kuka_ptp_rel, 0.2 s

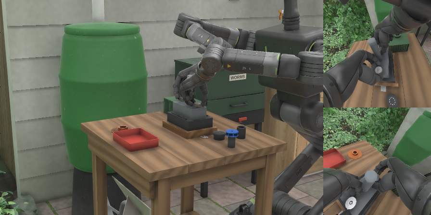R joints 115 13 -103 102 70 -104 158, 531 -48 119, 31 13 -94, 41 -91 0, 29, tips 15 25 125, 24 68 125, 6 69 125, -10 40 66, -21 39 60. L joints 101 33 -88 81 121 -63 -18, 533 47 118, -31 -14 -94, -41 91 0, 29, tips 15 -25 124, 24 -69 125, 6 -68 125, -10 -40 66, -22 -39 59. Torso joints 182. Base. Camera 1424 1340 519, -48 -84 -26, -87 50 1

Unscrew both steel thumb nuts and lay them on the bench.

R: PTP_REL {A1 -0.10, A2 0.24, A3 -0.10, A4 0.14, A5 -0.18, A6 0.11, A7 -0.04}
R: GRIP(28.1)
L: GRIP(29.0)
